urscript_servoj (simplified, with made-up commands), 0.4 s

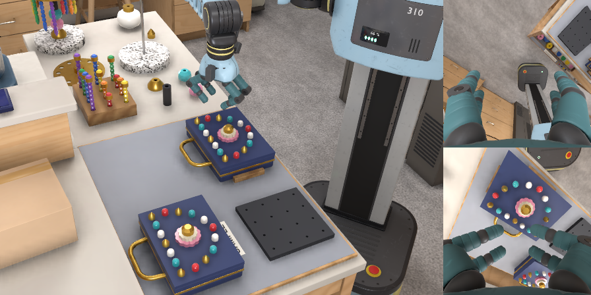R joints 93 73 -84 114 -86 98 134, 426 -315 157, 0 -1 -100, 5 100 -1, 34, tips 19 -25 109, 19 25 110, -19 25 109, -19 -25 109. L joints 145 38 -126 84 -50 98 -55, 474 234 343, 0 0 -100, 0 -100 0, 112, tips 19 66 131, 19 -66 131, -19 -66 131, -19 66 131. Torso joints 617. Base. Camera 1408 128 920, -71 -31 -64, -42 90 3
right: servoj([1.6297, 1.2701, -1.4696, 1.9825, -1.5007, 1.7100, 2.3369])
right: rq_move(179)
right: set_thumb([0.019, -0.025, 0.109])
right: set_index([0.019, 0.025, 0.110])
right: set_middle([-0.019, 0.025, 0.109])
right: set_ring([-0.019, -0.025, 0.109])
left: servoj([2.5374, 0.6672, -2.2045, 1.4712, -0.8733, 1.7092, -0.9595])
left: rq_move(0)
left: set_thumb([0.019, 0.066, 0.131])
left: set_index([0.019, -0.066, 0.131])
left: set_middle([-0.019, -0.066, 0.131])
left: set_ring([-0.019, 0.066, 0.131])
set_torso([0.617])
set_base([0.000, 0.000, 0.0000])

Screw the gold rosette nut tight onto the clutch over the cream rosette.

right: servoj([1.7113, 1.3180, -1.3936, 1.8727, -1.4485, 1.8641, 2.1942])
right: rq_move(178)
right: set_middle([-0.019, 0.024, 0.109])
left: servoj([2.5369, 0.6670, -2.2046, 1.4702, -0.8736, 1.7091, -0.9602])
set_base([0.000, 0.000, -0.0002])
